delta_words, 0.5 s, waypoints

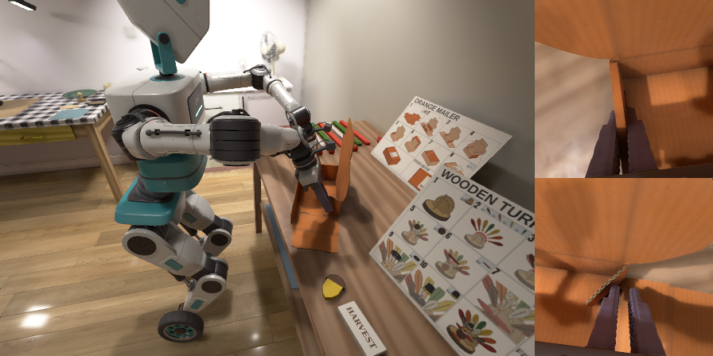R 195 538 639, 47 88 -9, -19 0 -98, 13. L 214 565 860, 38 92 -7, -19 1 -98, 9. Base. Camera 585, 0 56 83, 100 0 0

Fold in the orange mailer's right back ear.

R right 23 down 3 away 38 tipaway 1 tipleft 4 open 1 L down 10 near 1 tipleft 1 close 2
